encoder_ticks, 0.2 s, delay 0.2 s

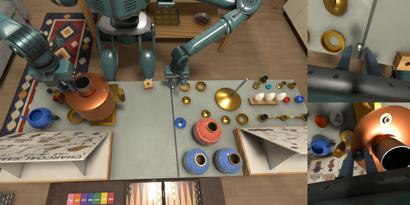R joints 118 35 -113 97 -68 81 54, 469 -156 265, 0 1 -100, -4 100 1, 24. L joints 90 67 -121 128 -111 66 66, 316 267 45, 1 1 -100, 0 -100 -1, 31. Torso joints 357. Base. Camera 777 130 770, -43 4 -90, 3 100 2
3392,2449,759,3155,1277,2973,2658,24,3071,2806,669,3510,781,2801,2803,31,357,0,0,2048

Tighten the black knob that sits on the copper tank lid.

3443,2424,686,3151,1324,2934,3243,19,3073,2807,670,3511,783,2802,2802,31,356,0,0,2048
